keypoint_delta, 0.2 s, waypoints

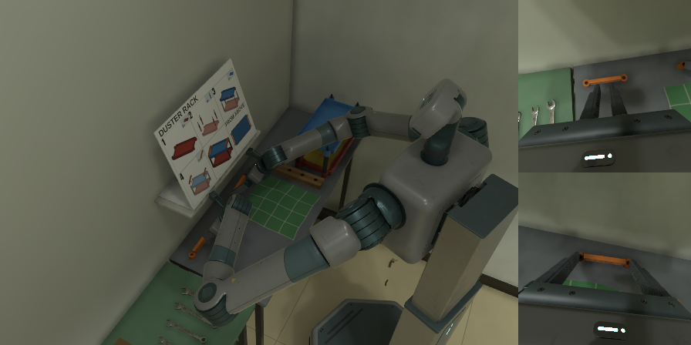R -88 1440 1334, -54 81 25, 42 0 91, 120. L -193 1380 1031, -46 85 24, 47 0 88, 20. Base. Camera 1474, -1 72 69, 100 1 0

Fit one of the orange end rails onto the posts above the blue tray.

R499503500500499501501499501 L500500500 B500500500
